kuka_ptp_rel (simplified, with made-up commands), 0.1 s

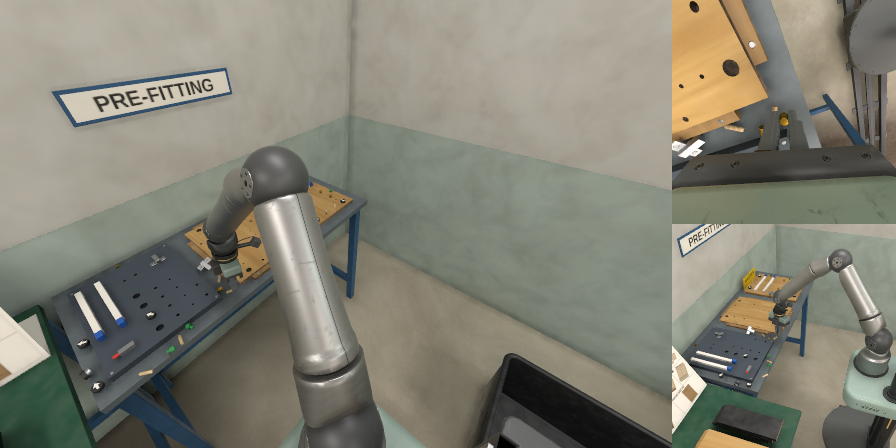R joints 31 37 24 103 -14 42 -75, 547 -98 23, 2 8 -100, -96 29 0, 10. Torso joints 471. Base. Camera -14 84 673, 49 -60 -63, -78 -63 0

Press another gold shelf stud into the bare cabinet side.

PTP_REL {A1 0.08, A2 2.45, A3 -0.28, A4 -5.46, A5 -0.11, A6 3.04, A7 -1.05}
GRIP(0.5)
